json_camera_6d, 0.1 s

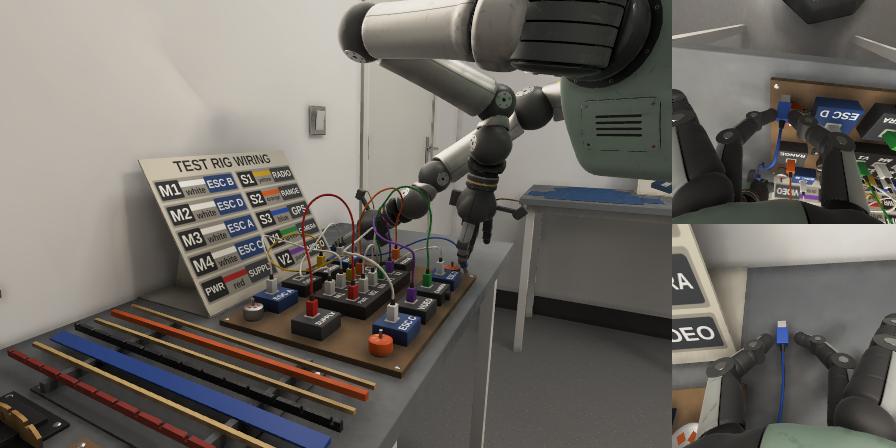R 17 47 1143, -70 41 58, 53 -24 81, 23, tips 0 -21 145, 23 103 129, 0 20 147, -23 103 129. L 271 66 914, -11 93 34, -50 25 -83, 10, tips 0 13 143, 23 -102 129, 0 -15 146, -23 -103 129. Base. Camera 317, 0 -98 -21
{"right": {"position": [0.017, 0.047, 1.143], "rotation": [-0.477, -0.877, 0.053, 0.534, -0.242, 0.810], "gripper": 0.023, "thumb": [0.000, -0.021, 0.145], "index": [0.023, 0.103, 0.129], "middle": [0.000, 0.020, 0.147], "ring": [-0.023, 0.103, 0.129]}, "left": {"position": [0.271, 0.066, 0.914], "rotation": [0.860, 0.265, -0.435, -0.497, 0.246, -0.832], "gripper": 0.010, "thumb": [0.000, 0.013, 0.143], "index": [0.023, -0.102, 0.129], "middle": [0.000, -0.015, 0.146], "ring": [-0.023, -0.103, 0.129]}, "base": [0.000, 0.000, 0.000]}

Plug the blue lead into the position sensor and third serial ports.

{"right": {"position": [0.013, 0.056, 1.147], "rotation": [-0.477, -0.878, 0.053, 0.535, -0.242, 0.809], "gripper": 0.022, "thumb": [0.000, -0.021, 0.145], "index": [0.023, 0.103, 0.129], "middle": [0.000, 0.019, 0.147], "ring": [-0.023, 0.103, 0.129]}, "left": {"position": [0.272, 0.065, 0.914], "rotation": [0.861, 0.265, -0.434, -0.496, 0.248, -0.832], "gripper": 0.000, "thumb": [0.000, -0.001, 0.137], "index": [0.023, -0.102, 0.130], "middle": [0.000, 0.007, 0.135], "ring": [-0.023, -0.103, 0.129]}, "base": [0.000, 0.000, 0.000]}
